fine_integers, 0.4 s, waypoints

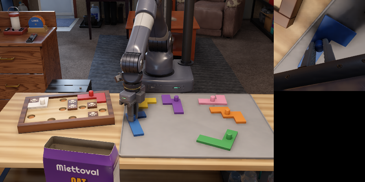R 579 -111 889, 0 0 -100, -87 50 0, 19. Base. Camera 1685 -47 1548, -90 -4 -44, -4 100 -1
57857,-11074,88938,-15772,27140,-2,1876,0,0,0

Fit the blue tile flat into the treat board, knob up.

57542,-11828,93290,-15768,27135,-8,0,-3,-7,-1
